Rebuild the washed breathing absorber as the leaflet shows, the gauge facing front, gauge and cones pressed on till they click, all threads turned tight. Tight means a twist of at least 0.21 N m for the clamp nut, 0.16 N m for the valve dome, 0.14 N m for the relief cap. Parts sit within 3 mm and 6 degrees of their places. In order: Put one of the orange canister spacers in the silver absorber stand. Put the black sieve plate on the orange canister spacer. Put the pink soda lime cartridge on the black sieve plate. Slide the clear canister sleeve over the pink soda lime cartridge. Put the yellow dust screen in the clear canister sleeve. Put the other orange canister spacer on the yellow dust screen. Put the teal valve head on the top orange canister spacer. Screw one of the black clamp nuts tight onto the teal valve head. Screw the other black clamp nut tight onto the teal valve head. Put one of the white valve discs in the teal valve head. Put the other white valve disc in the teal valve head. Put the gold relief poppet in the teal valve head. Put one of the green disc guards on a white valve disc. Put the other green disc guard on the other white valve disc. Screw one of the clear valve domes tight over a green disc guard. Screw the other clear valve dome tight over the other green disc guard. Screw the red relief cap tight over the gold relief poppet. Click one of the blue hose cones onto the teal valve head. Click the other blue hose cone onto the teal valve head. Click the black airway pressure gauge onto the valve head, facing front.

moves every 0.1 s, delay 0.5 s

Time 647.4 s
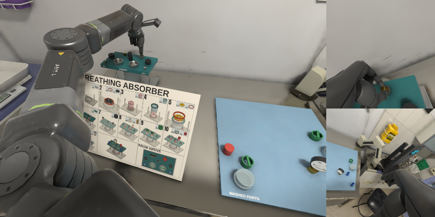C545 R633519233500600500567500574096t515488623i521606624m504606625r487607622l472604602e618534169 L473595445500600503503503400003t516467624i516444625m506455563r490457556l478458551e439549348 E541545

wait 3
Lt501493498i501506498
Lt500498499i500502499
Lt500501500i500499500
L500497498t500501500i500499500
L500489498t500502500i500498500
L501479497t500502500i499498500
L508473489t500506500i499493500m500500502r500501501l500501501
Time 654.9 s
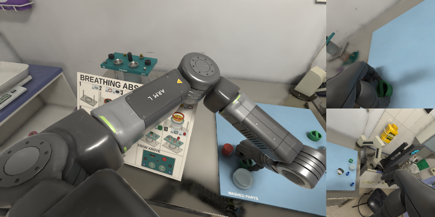C545 R632520233500600500567500574096t515488623i521606624m504606625r487607622l472604602e617534169 L574633311500600500518500402022t515480625i515431625m507457566r491460559l479460554e518557327 E541545

L479475538499492500500
L474487546499491500500
L473493549500490500500
L473495549501490500500e469495517
L473495549501490500500e469495515
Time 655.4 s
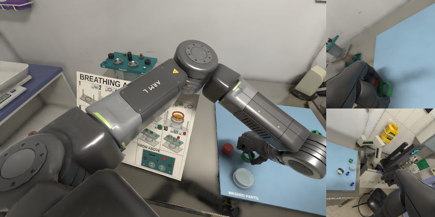C545 R632520233500600500567500574096t515488623i521606624m504606625r487607622l472604602e617534170 L572622314500600500519500402022t515481625i515431625m507456565r490458557l478459552e514549330 E541545

L473495548500491500500e471497513
L472495547500491500500e473499511
L470494547500490500500e472499510
L468495546500490500500e471500509
L464495543501490500500e471498507
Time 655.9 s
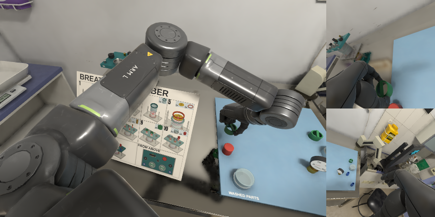C545 R632519233500600500567500574096t515488623i521606624m504606625r487607622l472604602e617534169 L560614337500600500535500406022t515481625i515431625m507456564r490457557l478459552e498544340 E541545

L460495539501490500500e469497506
L456494533500490500500
L452494529500490500500
L449495523500491500500
L447494517500491500500
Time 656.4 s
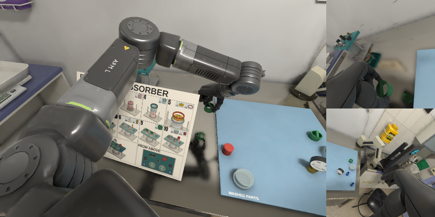C545 R633520233500600500567500574096t515488623i521606624m504606625r487607622l472604602e617534169 L546612363500600499551499414022t515481625i515431625m507456564r490457557l478459552e482543347 E541545

L446495511500490500500e458498498
L445495506501490501500e457497495
L444495502501490501500
L445496498500490500500
L444495497499490500500
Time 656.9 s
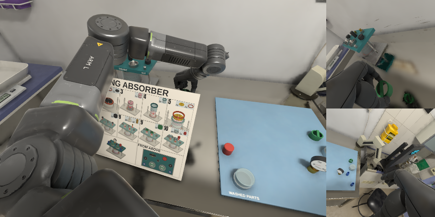C545 R633519232500600500567500574096t515488623i521606624m504606625r487607622l472604602e618534169 L522609381501600500566499425022t515481625i515431625m507456564r490457557l478459552e463542350 E541545

L444495497500491500500
L445496497500491501500
L448496497500491501500
L458496497500492500500
L470498498500494500500
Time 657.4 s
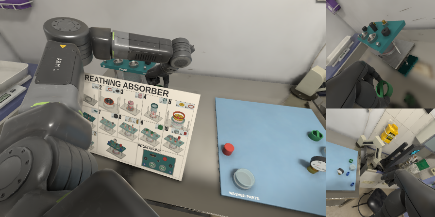C545 R633519233500600500567500574096t515488623i521606624m504606625r487607622l472604602e618534169 L493607384501600500579500438022t515481625i515431625m507456564r490457557l478459552e439543347 E541545

L483500499500497501500
hold
hold
L501499500
hold
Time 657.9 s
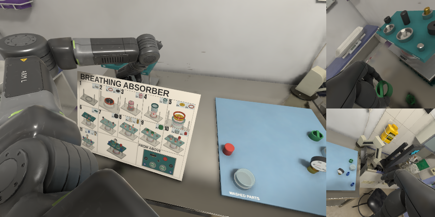C545 R633519233500600500567500574096t515488623i521606624m504606625r487607622l472604602e618534169 L466605384501600500588499452022t515481625i515431625m507456564r490457557l478459552e417549338 E541545

hold
hold
L501499500
hold
hold
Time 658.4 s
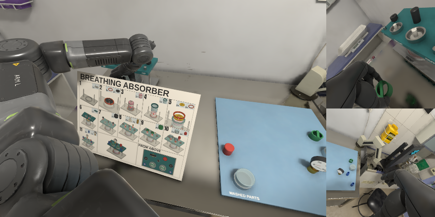C545 R633519233500600500567500574096t515488623i521606624m504606625r487607622l472604602e618534169 L461606383500600500589500454022t515481625i515431625m507456564r490457557l478459552e414551336 E541545

hold
B503498500
B512493500
L502499500 B525485501
B537478501
B546473501
B549471501
B548471502
